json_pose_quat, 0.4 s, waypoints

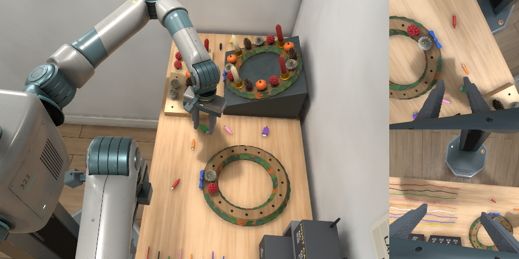R 412 -101 378, 0 0 -100, 0 100 0, 128. L 509 325 144, 0 -1 -100, -95 30 0, 46. Base. Camera 578 -341 1091, -9 57 -82, 99 14 -1
{"right": {"position": [0.412, -0.101, 0.378], "rotation": [0.001, 0.000, -1.000, 0.000], "gripper": 0.128}, "left": {"position": [0.509, 0.325, 0.144], "rotation": [0.000, 0.593, -0.805, 0.003], "gripper": 0.046}, "base": [0.000, 0.000, 0.000]}

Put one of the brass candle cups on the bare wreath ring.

{"left": {"position": [0.481, 0.486, 0.143], "rotation": [-0.001, 0.532, -0.847, 0.000]}}
